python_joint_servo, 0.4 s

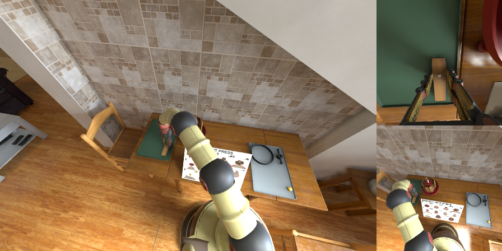R joints -35 62 9 66 7 49 -144, 592 433 774, -15 1 -99, -10 -99 1, 35. Torso joints 265. Base. Camera 56 205 1748, 61 5 -79, 9 -100 0
arm.servo_j([-0.619, 1.089, 0.158, 1.152, 0.124, 0.855, -2.505])
arm.gripper.move(0.035)
torso.move(0.265)
base.move(0.000, 0.000, 0.000)

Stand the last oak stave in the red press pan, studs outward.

arm.servo_j([-0.553, 1.022, 0.127, 1.170, 0.266, 1.046, -2.234])
arm.gripper.move(0.025)
